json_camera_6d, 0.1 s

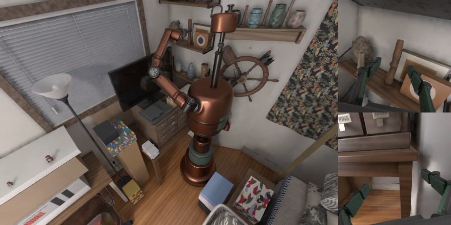R 530 126 2045, -78 -27 56, 56 -72 42, 138. L 156 -779 1383, 36 -59 73, 93 22 -29, 80. Camera 2256, -6 -71 -70
{"right": {"position": [0.530, 0.126, 2.045], "rotation": [-0.290, -0.640, -0.711, 0.555, -0.718, 0.420], "gripper": 0.138}, "left": {"position": [0.156, -0.779, 1.383], "rotation": [-0.012, -0.780, -0.625, 0.933, 0.216, -0.287], "gripper": 0.080}}

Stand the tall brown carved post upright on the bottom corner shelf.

{"right": {"position": [0.530, 0.126, 2.044], "rotation": [-0.290, -0.639, -0.712, 0.555, -0.719, 0.419], "gripper": 0.138}, "left": {"position": [0.166, -0.791, 1.388], "rotation": [-0.016, -0.780, -0.625, 0.933, 0.214, -0.291], "gripper": 0.080}}
